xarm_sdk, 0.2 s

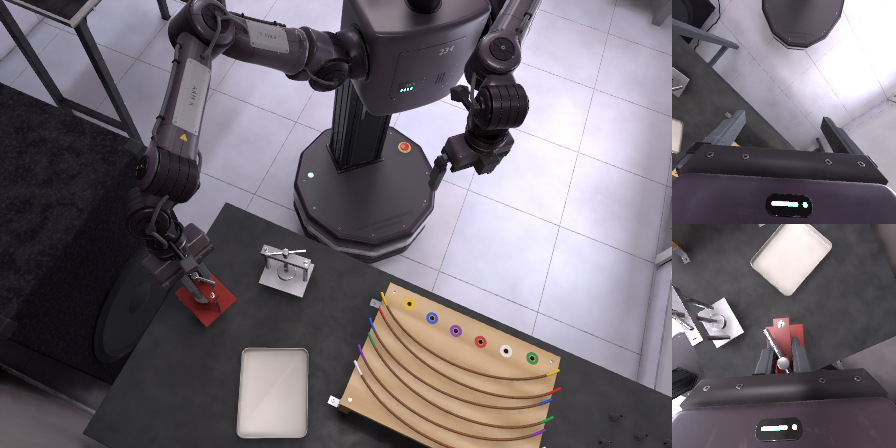R 448 -611 140, 37 18 -91, 43 -90 0, 20. L 436 -85 245, 0 0 -100, 0 100 0, 110. Camera 800 -546 1074, -38 21 -90, 36 93 7
right.set_servo_cartesian([448.2, -610.6, 139.5, -179.8, -24.1, 25.4])
right.set_gripper_position(154)
left.set_servo_cartesian([436.0, -85.2, 244.9, 179.8, -0.2, -180.0])
left.set_gripper_position(850)

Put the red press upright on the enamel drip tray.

right.set_servo_cartesian([446.2, -609.8, 143.3, -180.0, -24.0, 25.4])
right.set_gripper_position(0)
left.set_servo_cartesian([435.6, -84.7, 245.2, 179.9, -0.1, -180.0])
